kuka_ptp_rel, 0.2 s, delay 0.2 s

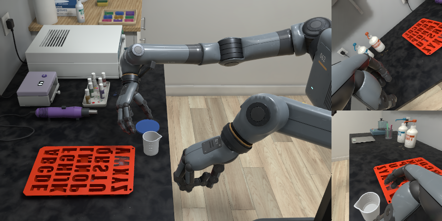R joints 65 26 -30 43 94 -82 -23, 681 -85 102, -44 35 -83, 63 78 -1, 80, tips 16 -1 124, 28 95 125, 6 95 125, -13 40 67. L joints 33 105 -25 127 80 -59 47, 540 332 246, 0 0 -100, -100 0 0, 29, tips 17 -24 123, 26 -70 124, 6 -70 124, -13 -40 67. Torso joints 601. Camera 642 875 808, -4 -82 -57, -100 4 2

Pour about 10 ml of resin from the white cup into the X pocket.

R: PTP_REL {A1 -2.24, A2 -0.22, A3 -0.36, A4 2.95, A5 -0.45, A6 0.88, A7 0.54}
R: GRIP(69.0)
R: SET_thumb({thumb_x -0.4, thumb_y 1.4, thumb_z 0.0})
R: SET_index({index_x -0.2, index_y -1.6, index_z 0.0})
R: SET_middle({middle_x 0.0, middle_y -1.5, middle_z 0.0})
L: GRIP(29.4)
